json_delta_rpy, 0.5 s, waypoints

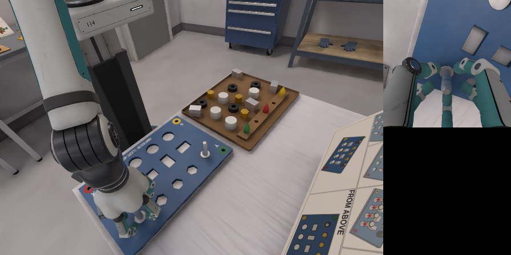R 627 -304 59, 0 0 -100, 50 87 0, 45, tips 0 -31 147, 29 -9 147, 18 25 147, -18 25 146, -29 -10 147. Camera 874 -326 513, -51 48 -71, 74 67 -8

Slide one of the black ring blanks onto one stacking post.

{"arm": {"position": {"x": 0.7, "y": 14.1, "z": 40.0}, "rotation": {"roll": 0.1, "pitch": 0.0, "yaw": 0.7}, "thumb": {"thumb_x": 0.0, "thumb_y": -0.7, "thumb_z": 0.2}, "index": {"index_x": 0.2, "index_y": 0.0, "index_z": 0.0}, "middle": {"middle_x": -0.6, "middle_y": 0.0, "middle_z": 0.4}, "ring": {"ring_x": 0.4, "ring_y": -0.5, "ring_z": 0.2}, "little": {"little_x": 0.5, "little_y": 0.0, "little_z": -0.2}}}
